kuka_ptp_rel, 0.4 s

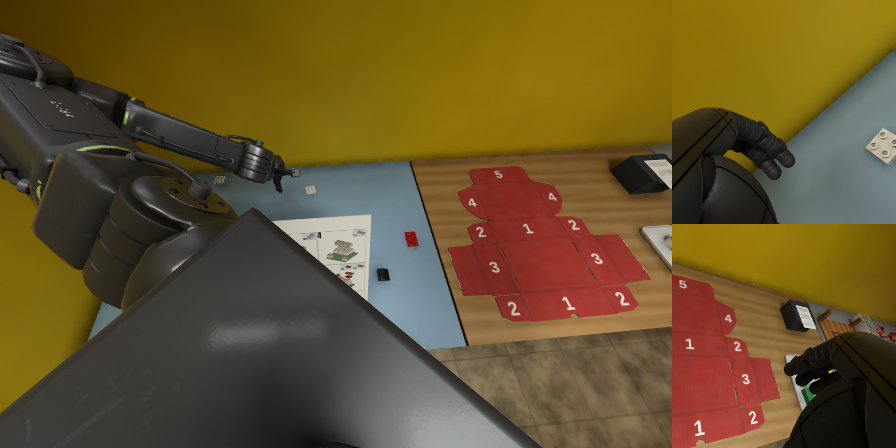R joints -3 115 17 120 -85 58 -139, 461 -332 1262, 0 0 -100, 100 0 0, 81, tips 13 -10 103, 18 89 104, 3 90 105, -11 90 102, -24 88 86. L joints 34 100 -77 133 20 -60 113, 324 442 964, 0 -1 -100, -70 -71 0, 47, tips 13 -9 104, 20 -69 105, 5 -69 105, -9 -33 56, -18 -33 50. Torso joints 840. Base. Head 40 61. Camera 101 43 1492, 36 31 -88, 65 -76 0

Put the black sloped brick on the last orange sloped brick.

L: PTP_REL {A1 1.43, A2 -11.36, A3 4.67, A4 -4.68, A5 5.23, A6 10.49, A7 -30.49}
L: GRIP(47.9)
